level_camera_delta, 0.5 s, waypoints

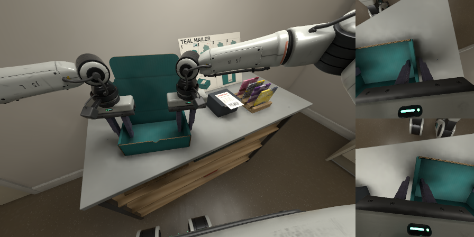R 30 389 323, 0 100 -1, -99 0 -17, 36. L -205 383 283, 0 100 0, -99 0 -15, 30. Base. Head -10 46. Camera 419, 0 72 70, 100 0 0

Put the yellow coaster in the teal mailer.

R526403499506551506580 L502422472491467487554 B500500500 E501500
